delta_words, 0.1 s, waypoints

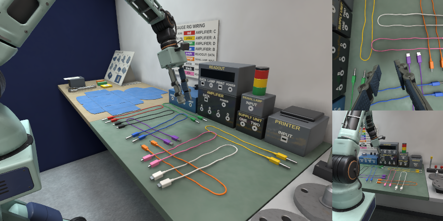R 62 206 707, 27 94 -23, -62 -2 -78, 35. Base. Camera 355, -1 35 94, 100 3 0

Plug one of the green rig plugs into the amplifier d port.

R right 20 down 30 away 50 cw 5 tipright 2 close 7 B500500500
